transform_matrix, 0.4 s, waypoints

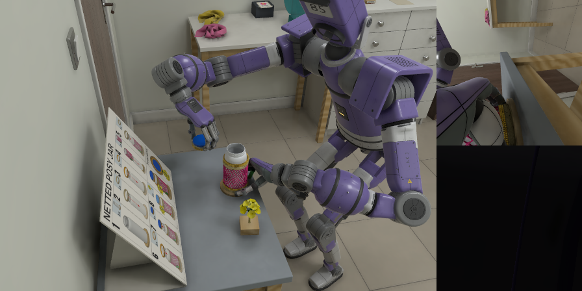R 550 -47 920, 0 0 -100, -43 90 0, 55, tips 15 13 124, 22 83 126, 4 84 126, -12 77 122. L 483 51 790, 79 -30 -53, 31 95 -8, 72, tips 4 -3 123, 14 -91 124, 3 -90 125, -12 -89 122. Camera 933 779 1588, -37 -70 -60, -88 47 0
right matrix: -0.902 -0.432 0.002 0.550 -0.432 0.902 0.000 -0.047 -0.002 -0.001 -1.000 0.920; gripper: 0.055; thumb: 0.015 0.013 0.124; index: 0.022 0.083 0.126; middle: 0.004 0.084 0.126; ring: -0.012 0.077 0.122
left matrix: -0.525 0.307 0.794 0.483 0.101 0.949 -0.300 0.051 -0.845 -0.077 -0.529 0.790; gripper: 0.072; thumb: 0.004 -0.003 0.123; index: 0.014 -0.091 0.124; middle: 0.003 -0.090 0.125; ring: -0.012 -0.089 0.122

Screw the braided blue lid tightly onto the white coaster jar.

right matrix: -0.575 -0.818 0.002 0.518 -0.818 0.575 -0.001 0.009 -0.001 -0.002 -1.000 0.959; gripper: 0.041; thumb: 0.016 0.037 0.120; index: 0.021 0.067 0.124; middle: 0.005 0.073 0.124
left matrix: -0.545 0.311 0.778 0.485 0.132 0.949 -0.286 0.051 -0.828 -0.053 -0.559 0.771; gripper: 0.057; thumb: 0.015 -0.006 0.124; index: 0.021 -0.088 0.126; middle: 0.004 -0.088 0.125
